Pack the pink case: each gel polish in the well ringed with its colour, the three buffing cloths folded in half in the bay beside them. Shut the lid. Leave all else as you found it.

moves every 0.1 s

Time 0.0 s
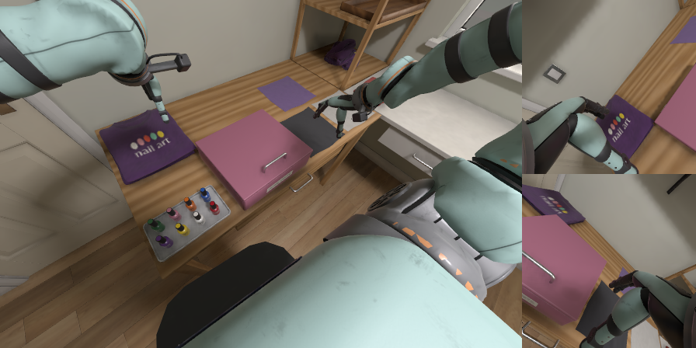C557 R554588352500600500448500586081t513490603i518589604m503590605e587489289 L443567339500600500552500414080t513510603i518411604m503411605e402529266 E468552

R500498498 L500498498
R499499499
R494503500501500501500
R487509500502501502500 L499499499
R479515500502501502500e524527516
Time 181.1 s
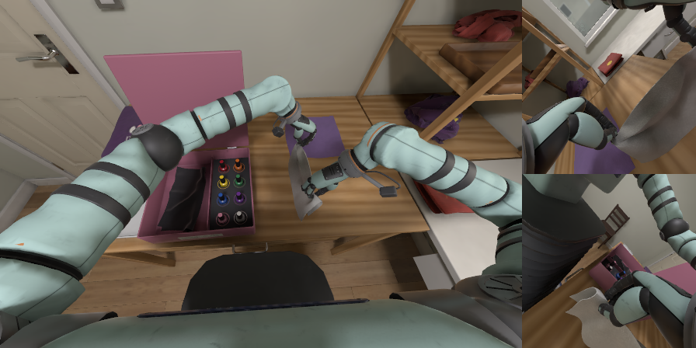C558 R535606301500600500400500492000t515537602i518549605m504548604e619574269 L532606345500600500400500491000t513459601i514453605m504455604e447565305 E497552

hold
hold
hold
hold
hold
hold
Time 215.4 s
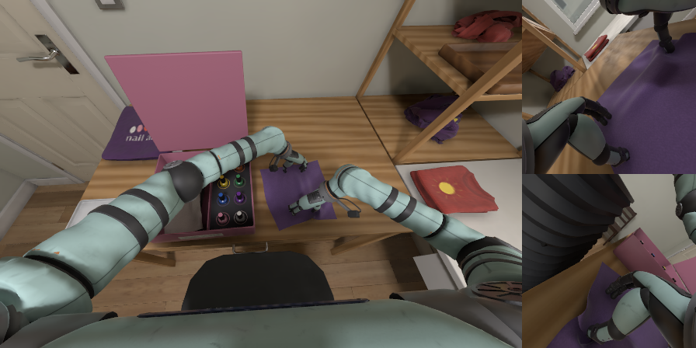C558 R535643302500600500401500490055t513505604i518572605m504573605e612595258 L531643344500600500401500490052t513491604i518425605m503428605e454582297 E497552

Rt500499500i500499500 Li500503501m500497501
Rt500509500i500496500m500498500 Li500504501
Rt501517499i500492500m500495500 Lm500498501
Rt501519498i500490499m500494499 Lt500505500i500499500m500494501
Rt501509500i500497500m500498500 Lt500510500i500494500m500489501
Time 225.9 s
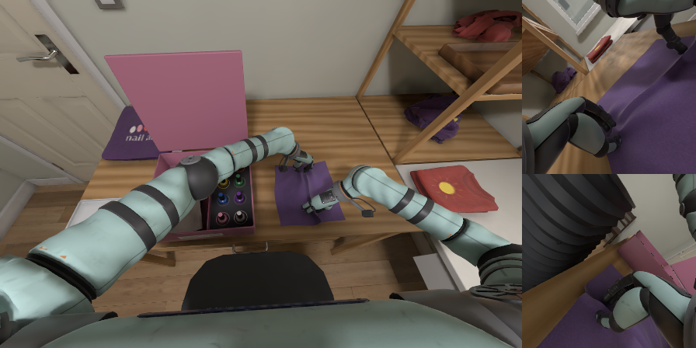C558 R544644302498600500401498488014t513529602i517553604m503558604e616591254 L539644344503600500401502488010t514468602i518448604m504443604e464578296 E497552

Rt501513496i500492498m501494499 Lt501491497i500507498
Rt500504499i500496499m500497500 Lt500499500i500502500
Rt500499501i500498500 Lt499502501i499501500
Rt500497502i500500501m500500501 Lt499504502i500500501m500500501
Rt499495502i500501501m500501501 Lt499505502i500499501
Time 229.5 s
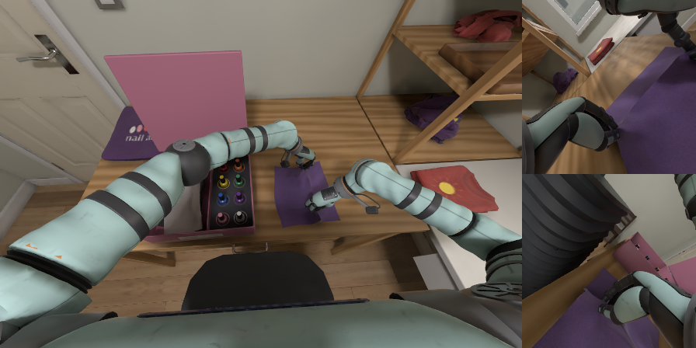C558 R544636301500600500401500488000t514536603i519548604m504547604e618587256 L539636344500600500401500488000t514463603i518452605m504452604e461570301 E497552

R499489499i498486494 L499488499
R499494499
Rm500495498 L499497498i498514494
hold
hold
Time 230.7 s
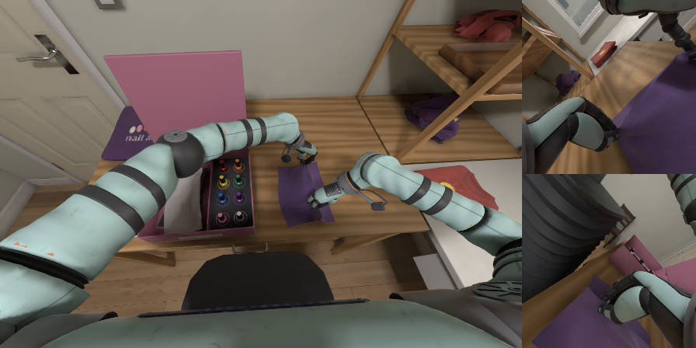C558 R544629301500600500401500488000t514536603i519547605m503547604e620583258 L539629344500600500401500488000t512463602i515452604m504452604e458565303 E497552

R499464500e506481509 L498463499
R498459500t502520490m501494497e506477511 L498458499
R495457500500501500500i498485494e505476513 L496456499500501500500
R493456500500502500500e503476515 L495457499
R492456500e502477515 L494456500500501500500
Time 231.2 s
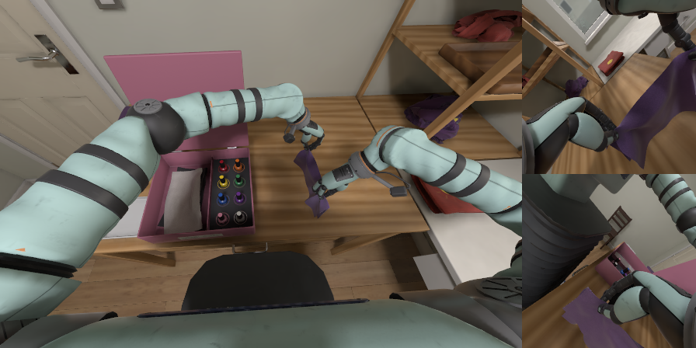C558 R542607302500600500401500490000t515536603i519547605m504546604e623570264 L538607344500600500401500489000t512463602i515452604m504452604e452551307 E497552

R490458500500501500500 L491457501500502500500
R482463499 L483462500
R473468498500501501500 L474468498499501500500
R465478497500501503500 L465478497499501503500
R460489496499501506500 L459489496499501506500e471486500
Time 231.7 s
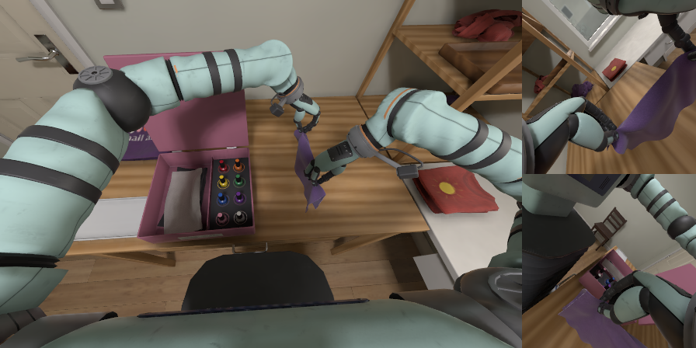C558 R531589302499600500400499492000t515536603i520547605m504546604e618563277 L527589344498600500400498492000t512463602i515452604m504452604e440541309 E497552

R458495496499500507500 L458496495499500506500e469488498
R457498495500500506500 L458498494499500506500
R457499494500500505500 L457499495499500506500
R457499494500500505500e466519523 L456500495499500505500
R457499495500500506500 L456500495499500505500
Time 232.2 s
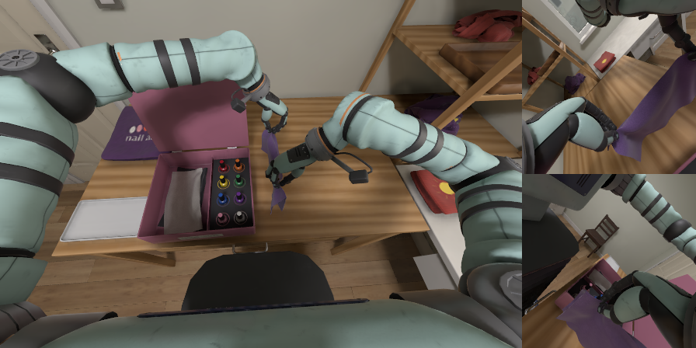C558 R507589300489599499401488492000t515536603i520547605m504546604e602571292 L504588342488599499401488492000t512463602i515452604m504452604e422535307 E497552

R457499495500500506500 L456500495499500505500
R457499495500500505500 L457500495499500505500
R457499495500500505500 L457500495499500505500
R458499495500501505500e462516510 L457500495499500505500
R458499495500501506500 L457500494499500505500
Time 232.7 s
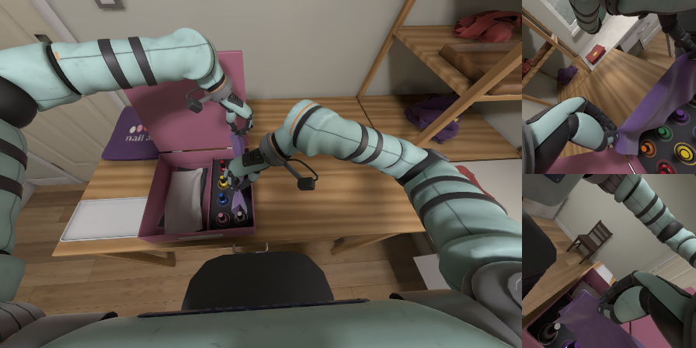C558 R484588298480598498402480492000t515536603i520547605m504546604e582578301 L480588340480598499402480492000t512463602i515452604m504452604e406533301 E497552

R458500495500500506500 L457500494499500506500e478494487
R458500495500500505500 L458499495499500506500e479493486
R458499496500500505500 L458499495499500505500e479495485
R458499496500501506500 L458500495499500505500
R458499495500501506500 L458499495499500505500
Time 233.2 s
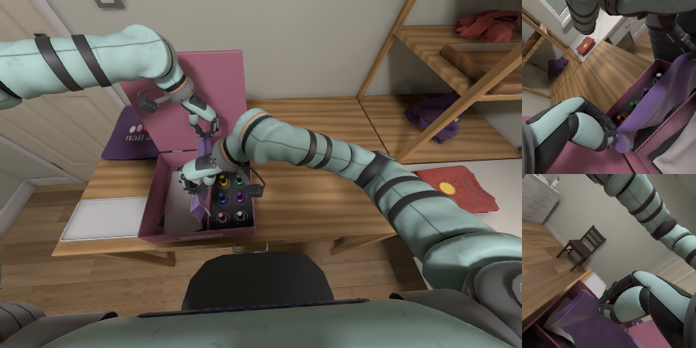C558 R460588295471596497405471492000t515536603i520547605m504546604e561583303 L457588338471596497405471492000t512463602i515452604m504452604e393530292 E497552

R459500495500500506500 L459499495500500505500
R459500496500500506500e468498499 L459499495500500506500
R459499496500501505500e469495499 L459499495499500506500
R459499496500501505500 L460499495499500505500
R459499496500500506500 L460499495499500505500
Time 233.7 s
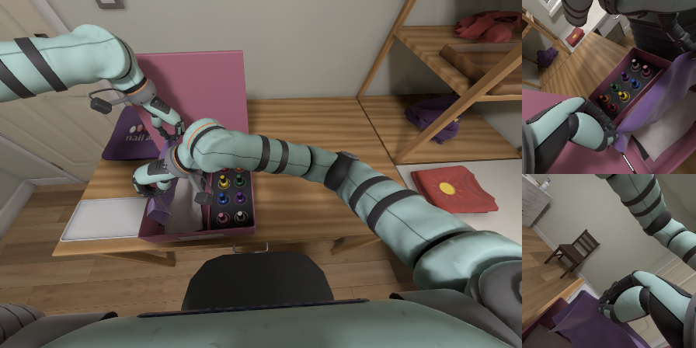C558 R436588293463593496408462493000t515536603i520547605m504546604e542583302 L433589336462593497408462492000t512463602i515452604m504452604e383529282 E497552

R459500496500500506500 L459498495500500505500
R459500496500501506500e470490495 L459498495500500506500
R460499496500501507500e474481500 L461498495499500506500
R462501497500501507500i497485493e475480499 L463500496499500507500
R465508497500500505500e475482496 L465508496
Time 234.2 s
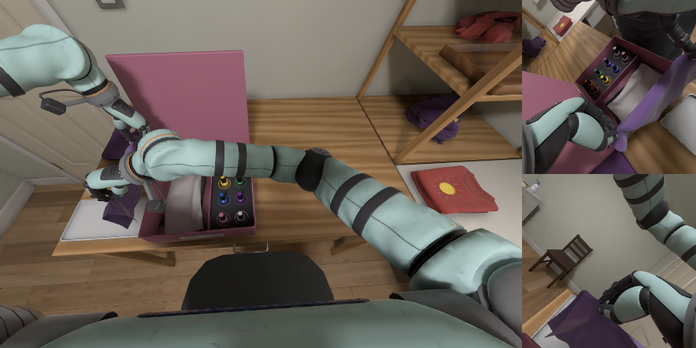C558 R413589291453588495412453493000t515536603i520547605m504546604e526576300 L410589334453588496412453493000t512463602i515452604m504452604e377528273 E497552

R470516497500500504500e476484494 L469516496500500503500
R480524498e484488495 L481523497
R492528500e491492498 L492526498
R499525501e495495500 L499525499
R502521500e496496499 L502521499
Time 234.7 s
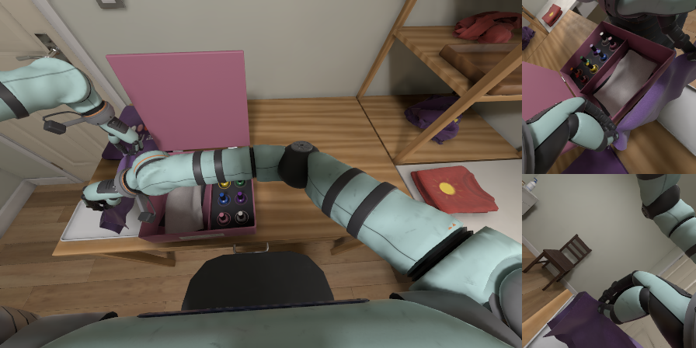C558 R404602291450587495414450493000t515536603i520546605m504546604e519570299 L400602333451587496413450493000t512463602i515452604m504452604e375533271 E497552

R502515499e497497499 L502515499
R502510498e497497499 L501509499
R501505498e498498500 L501504498
Re498498500 L501500499
hold
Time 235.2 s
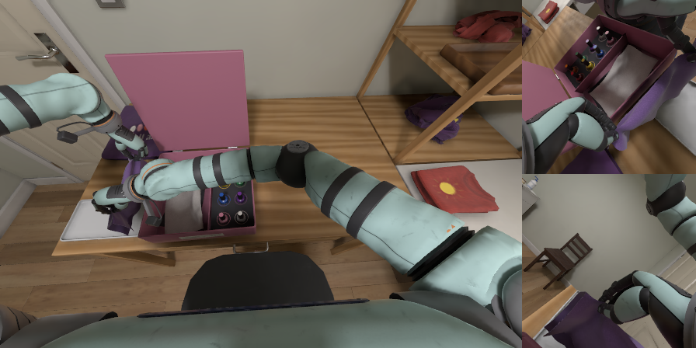C558 R403607291450587495414450493000t515536603i520546605m504546604e517569298 L400607333451587496413450493000t512463602i515452604m504452604e375536272 E497552

hold
hold
R502498498
L502497499
hold
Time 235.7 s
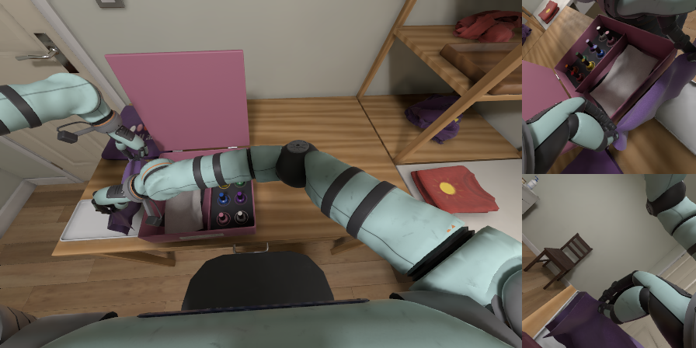C558 R403607291450587495414450493000t515536603i520546605m504546604e517569298 L400607333451587496413450493000t512463602i515452604m504452604e375536272 E497552

L502498499
hold
hold
hold
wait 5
R505502498e502499501 L505502500
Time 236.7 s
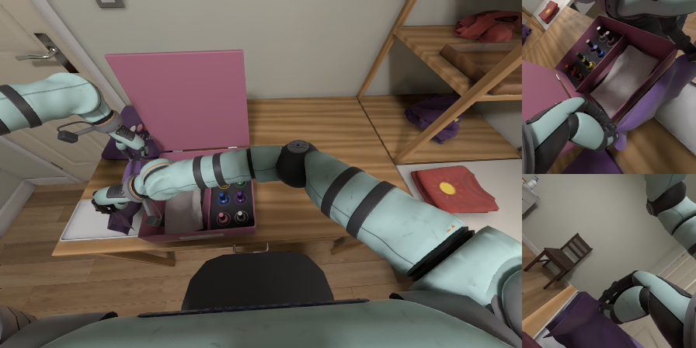C558 R404608291450587495414450493000t515536603i520546605m504546604e518569298 L401607333451587496413450493000t512463602i515452604m504452604e375536272 E497552

R510506499e505500503 L509506500
R514510499500500499500e509503504 L514510500500500499500
R518513499500500498500e512507505 L517513500
R519514500501500497500e513507505 L519514501501500498500
R519514500501500496500e512504504 L519514501501500495500
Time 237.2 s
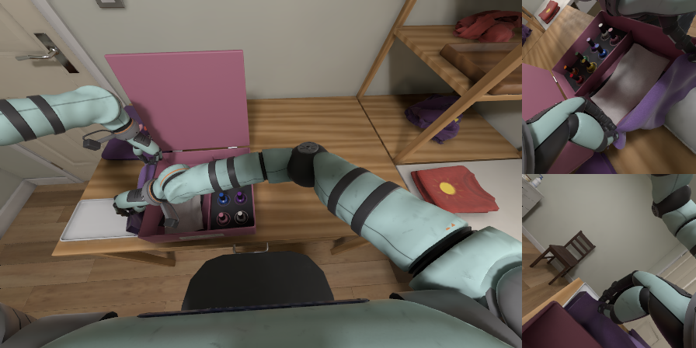C558 R412615292453588496412453493000t515536603i520546605m504546604e523572300 L409615334453588496412453493000t512463602i515452604m504452604e377539276 E497552

R519513499500500494500 L519513500501500493500
R520513499500500492500 L519512500501500492500
R520512500501500491500 L519512500501500492500
R520512501501500492500 L519512501501500492500
R519513500501500492500 L519512501501500492500
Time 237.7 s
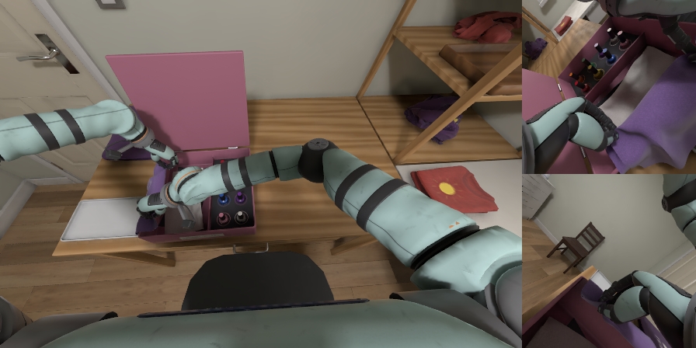C558 R422623293466594497406466493000t515536603i520546605m504546604e529573303 L419623335467594497406467492000t512463602i515452604m504452604e378546278 E497552

R519513500501500491500e505498503 L519514501501500491500
R518513500501500491500e504498503 L517514500501500491500
R517514500501500490500e502496503 L517513500501500491500
R517513500500500490500 L517513500502500490500
R518512500500500490500 L518512501502500490500
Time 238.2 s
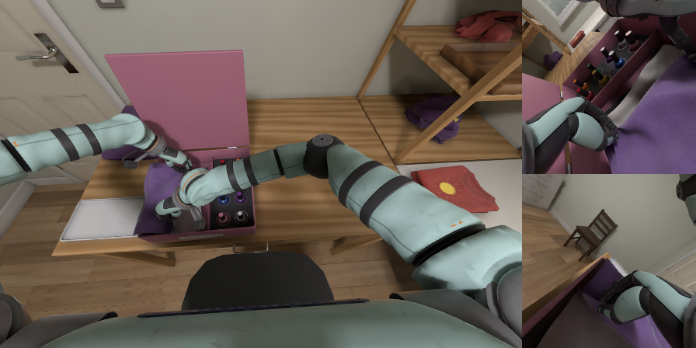C558 R432632293484599498402484492000t515537603i520546605m504546604e532571305 L429631335484599499402484492000t512463602i515452604m504452604e379554279 E497552

R520510500501500490500 L519510501501500491500
R521508501501500491500 L521508501501500492500e507513505
R519504500501499493500 L519505501501500493500e506510505
R517502500501499494500 L517503500501500494500
R513501500500500495500 L513501499501500495500
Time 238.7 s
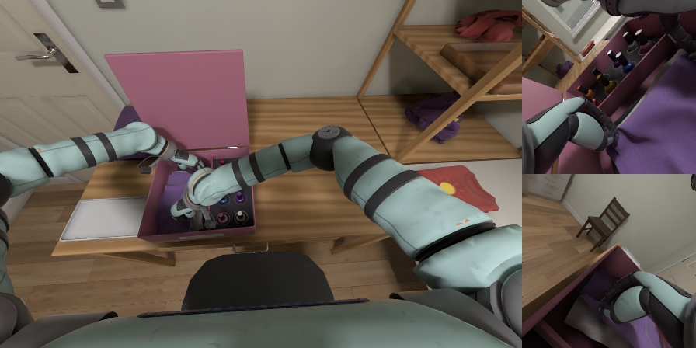C558 R442636294498600500400498492000t515537603i520546605m504546604e534567307 L439635336498600500400498492000t512463602i515452604m504452604e382561280 E497552

R509500499500500497500 L509500499501500497500
R505500499 L505499500
R502499499500500499500 L502498500500500499500
L501498499
hold
hold
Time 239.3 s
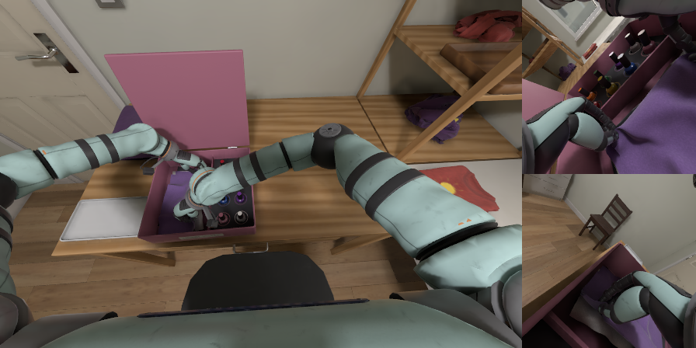C558 R444636294500600500400500492000t515537603i520546605m504546604e535566307 L441636336501600500400501492000t512463602i515452604m504452604e382562280 E497552

hold
R502498498
hold
R502498499
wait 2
R503500500 L502499501501500501500
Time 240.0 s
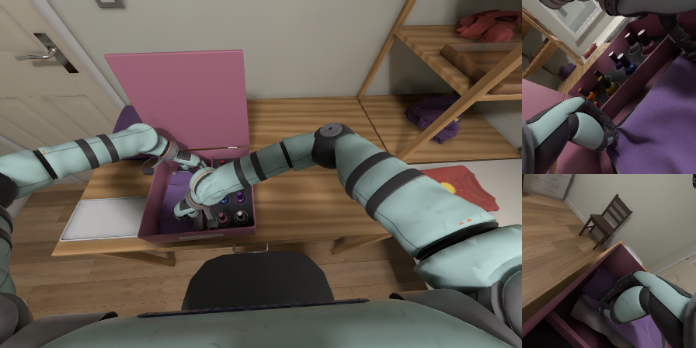C558 R444636294500600500400500492000t515537603i520546605m504546604e535566308 L441636336500600500400501492000t512463602i515452604m504452604e382562280 E497552

R504501502 L503500503502500501500
R504501503 L504501504503500500500
R503501502i496486494m500495498 L503502503504500500500t503482492
Rt500512494i497491496m500498499 L502501501t502489495i502509496m500502498
R501499499t499498500i498501499m500505501 Lt501503500i502500499m499497500
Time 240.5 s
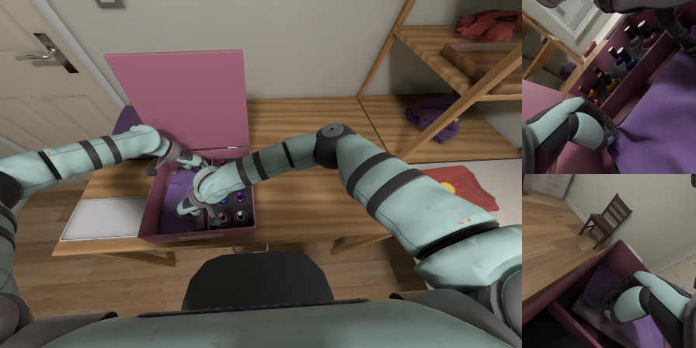C558 R446637295500600500400500492000t513537603i518547605m503547604e536567308 L442637338500600505400501492000t513463603i517452604m504451604e383563281 E497552

Rt500488501i500508500m500509501 Lt500513502i502493501m499493501
Rt500486502i500509500m500509501 Lt499514502i501492501m499493501
Rt500488501
Rt500495500i500503500m500502500 L501498499t500505500i500498500m500498500
Lt500501500
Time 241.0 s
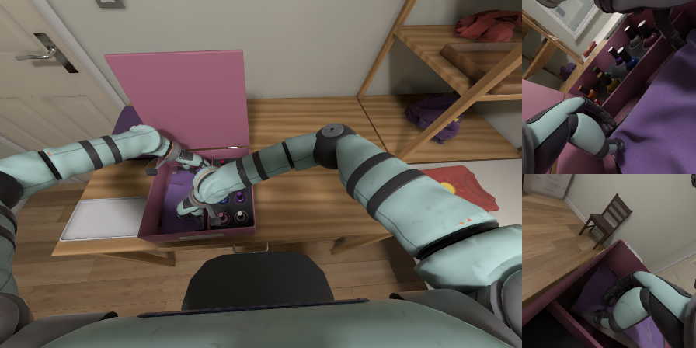C558 R446637295500600500400500492020t513523604i518556605m503556605e536567308 L442637338500600505400501492020t513477604i518444605m503444605e383563281 E497552

hold
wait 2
R500495499t500499500m500501500 L500495499t500501500i500499500m500499500
R498491498t500497500i500503500m500503500 L498491499t500503500i500497500m500497500
R497486498 L497486498
R498482498t500496500i500503500m500503500 L498481497t500503500i500497500
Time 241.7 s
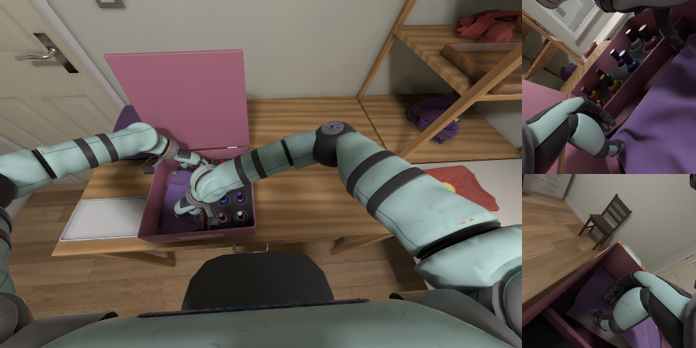C558 R444634295500600500400500492025t513521604i518558605m503558605e536565308 L441634338500600505400500492024t513479604i518442605m503442605e382561280 E497552

R498477497i500502500m500503500 L498476496t500503500i500497500m500498500
R498471496t500497500i500503500m500503500 L498471496498500500500m500497500
R500468496t500496500i500504500m500503500 L500468496t500504500i500496500m500496500
R501466496m500503500 L501466496498500500500t500503500i500498500e498480501
R504466496t500496500i500504500m500504500 L504466496497500500500t500505500i500496500m500496500
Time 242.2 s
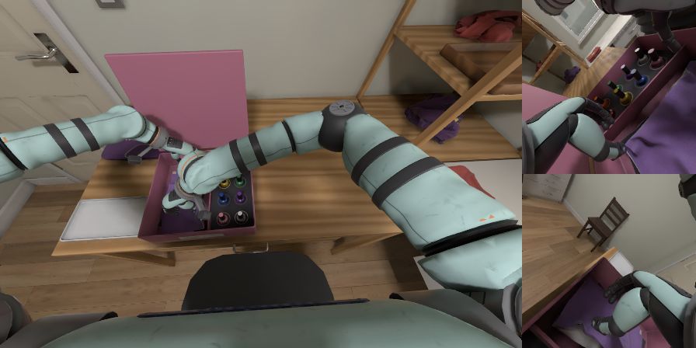C558 R444619294500600500400500492034t513516604i518563605m503563605e536555310 L440619336500600503400500492033t512483604i518438605m503438605e379552278 E497552

R506469496 L506469496
R505481498 L504481497498500500500
hold
hold
hold
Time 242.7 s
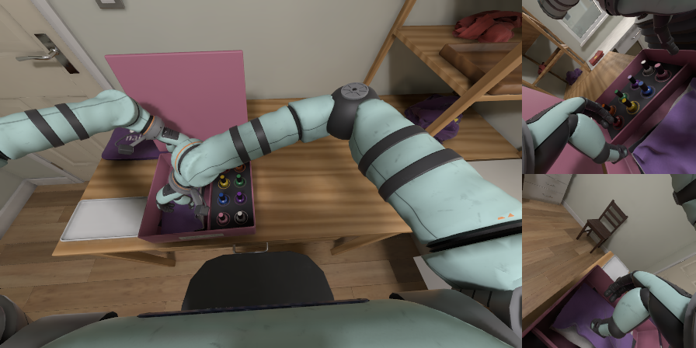C558 R445611293500600500400500492039t513514604i518565605m503566605e537549312 L441611335500600500400500492039t512487604i518435605m503435605e378548278 E497552

R506497500499502502500 L501498499
R513494502497504503500
R519491504495505503500
R524490506494507504500
R530488509492509506500
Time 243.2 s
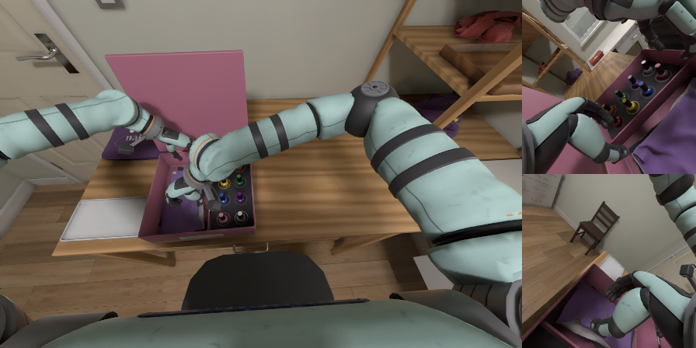C558 R452608295495600493400495500039t513514604i518565605m503566605e548549314 L441611335500600500400500492039t512487604i518435605m503435605e378548278 E497552

R535486510490511507500 L501498499
R538485511489511507500 L502495498500498501500
R539485511489511507500 L502490496500495501500
R538484513490511507500 L501485493500493502500
R536484515490511506500 L501482491499491502500t500499500
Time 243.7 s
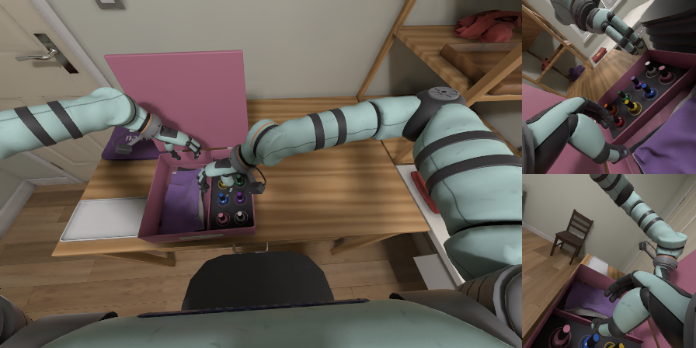C558 R471600302478595477404483523039t513514604i518565605m503566605e576551311 L441607334499600500401498485039t512487604i518435605m503435605e377544276 E497552

R534484516489511506500 L501477490498487503500
R530484518489511507500 L502474490498485503500t500498500
R525487517489511507500 L503473489499485503500t500499500i500501500m500501500
R521489515490511507500 L502474490498484504500i500500501m501500500
R518489515490511507500 L502475491498484504500i500501500m500501500
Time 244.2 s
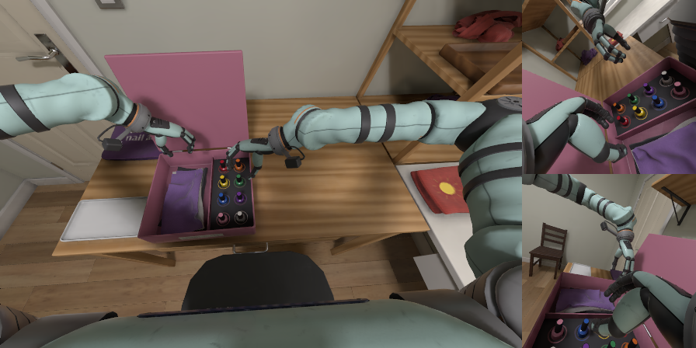C558 R486592311459585466414478547039t513514604i518565605m503566605e595550303 L441594329493600495409492459038t512486604i518435605m503435605e374533271 E497552

R516489516490511507500 L503475491498484503500i500501500m500500501
R516489516490511507500 L503475491498484503500m500501500
R516488517490511507500 L503475492498485504500t500499500
R515488518489511507500 L504475493498485504500e504483499
R515488519489512508500 L505475493498484503500e505481499
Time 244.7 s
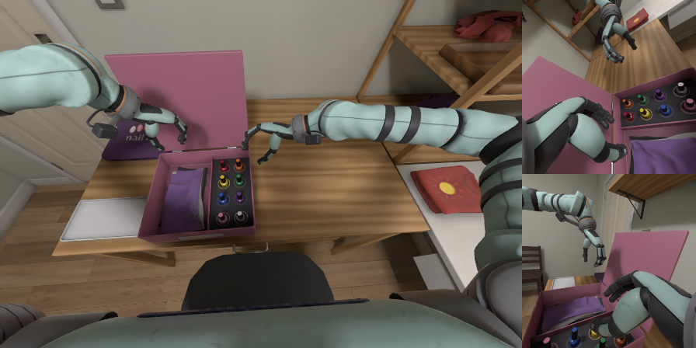C558 R494586321441570461430479568039t513514604i518565605m503566605e605552296 L443581325488599490426484434036t513485604i518436605m504436605e374524268 E497552

R515489519490512507500 L504476494496484502500i500501500m500501500e506486502
R514489517490511507500 L504478495495485502500m499500500e506489504
R512490516490511507500 L504479496495485502500m500501500e507488505
R510491515490511507500 L504479496495484502500e507486504
R509491514490511507500 L504479497496484501500
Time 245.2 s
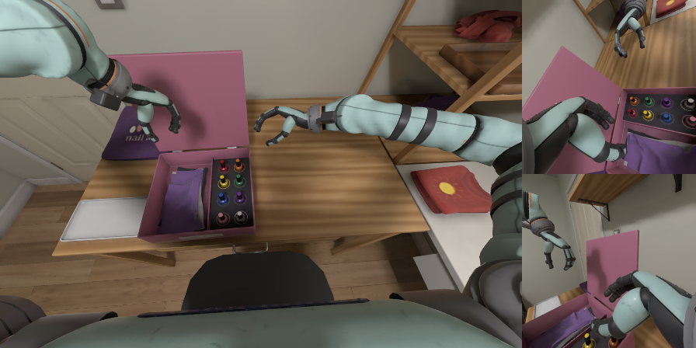C558 R501580331424553463449486585039t513514604i518565605m503566605e610554291 L445569322489597478450476417035t513485604i518437605m503437605e378516269 E497552

R508492514490512507500 L504479497496485501500
R507492516490512507500 L505479497495485502500t500495500i500503500m500501500
R507490520490511507500 L505479497495485502500t500499500i500501500
R505488529490511507500 L505478498496485502500t500496500i500502500m500501500
R503486538490512507500 L505479498496485502500t500501500i500499500
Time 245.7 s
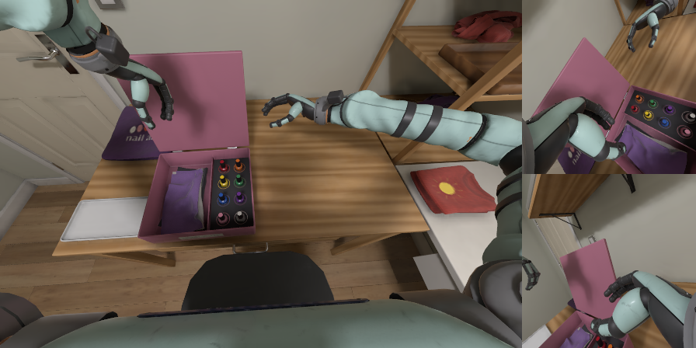C558 R504575343411535472470499595039t513514604i518565605m503566605e610553291 L447558321494594467477467408031t513482604i518439605m504438605e383508271 E497552

R498486542490512507500 L505479498495485501500
R493488542490511507500 L505480498495485501500i500499500
R491491535491510506500 L504483499496487502500
R491493527493509505500 L503486499497489502500i500501500
R493494518495507504500 L503488498498492501500
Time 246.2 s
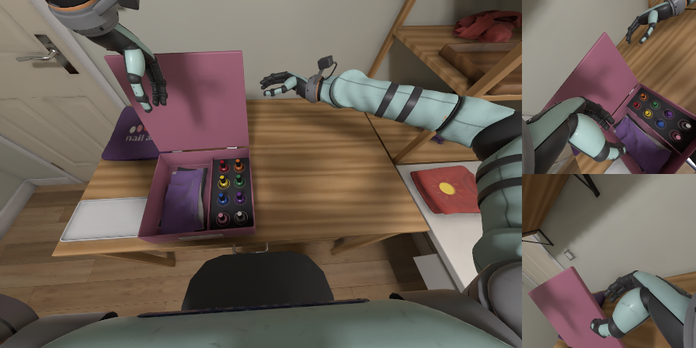C558 R502569365403520485488514598039t513514604i518566605m503566605e601551299 L450549320501591459502459409033t512483604i518438605m504438605e389501272 E497552

R495495512497505502500 L502491498499494500500
R498497505499503501500 L501495498499497500500
R499498500
R500499499500500500500
hold
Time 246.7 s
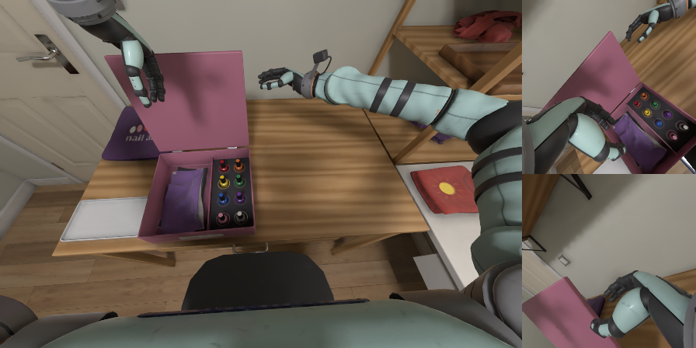C558 R500569368402517489492516598039t513514604i518566605m503566605e599549300 L451547320504591458507458410032t512483604i518439605m504438605e390499272 E497552

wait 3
R499498498
L499500498
hold
hold
L500498499
hold
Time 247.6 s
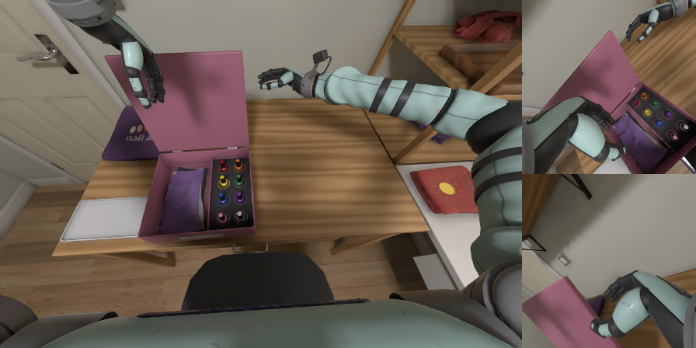C558 R500569368402517489492516598039t513514604i518566605m503566605e599549301 L450547320504591458507458410032t512483604i518439605m504438605e390500272 E497552

R496499499
R491499500499500500500
R484499502
R477499502498500500500
R473499500t500502500i500499500m500499500
